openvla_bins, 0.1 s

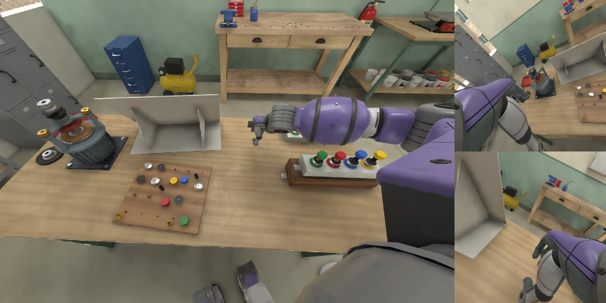R 107 -60 634, -16 59 79, 0 -80 60, 26, tips 16 18 107, 16 75 108, 7 44 74, -10 40 66. L -456 76 114, 0 60 80, 41 73 -55, 96, tips 15 12 123, 21 -106 124, 4 -106 125, -12 -107 122. Base. Head -24 53. Camera 566, 0 -60 -80

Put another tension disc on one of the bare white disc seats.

111 135 125 128 126 124 69 128 128 128 128 128 128 128 128 128 128 128 128 128 128 128 128 128 128 255 128 128 128 128 128 128 128 128 128 128 128 128 128 128 128 128 128
